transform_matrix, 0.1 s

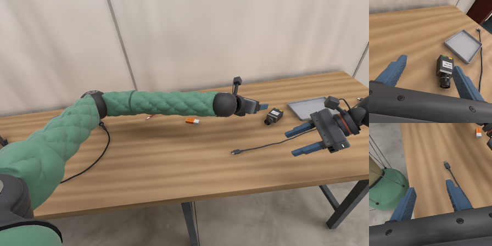R 707 -46 128, -43 69 -59, 78 61 15, 56. L 881 158 87, 88 -16 -46, -11 -99 13, 84. Camera 210 -117 607, 52 55 -65, 65 -75 -11
right matrix: -0.461 0.776 -0.430 0.707 0.393 0.613 0.686 -0.046 0.796 0.147 -0.587 0.128; gripper: 0.056
left matrix: 0.469 -0.110 0.876 0.881 0.060 -0.986 -0.156 0.158 0.881 0.126 -0.456 0.087; gripper: 0.084

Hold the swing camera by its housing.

right matrix: -0.458 0.696 -0.553 0.705 0.379 0.716 0.587 -0.049 0.804 0.059 -0.592 0.126
left matrix: 0.506 -0.098 0.857 0.904 -0.001 -0.994 -0.113 0.117 0.862 0.056 -0.503 0.078
